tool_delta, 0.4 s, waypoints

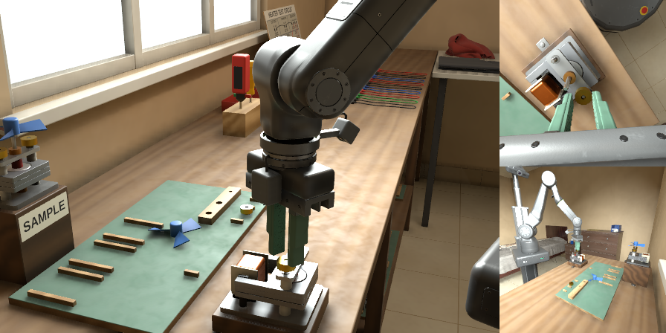R 47 338 608, 0 100 0, 60 0 -80, 26. Base. Camera 466, 0 35 94, 100 0 0

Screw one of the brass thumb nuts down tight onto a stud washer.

R499501500500500401503 B500500500
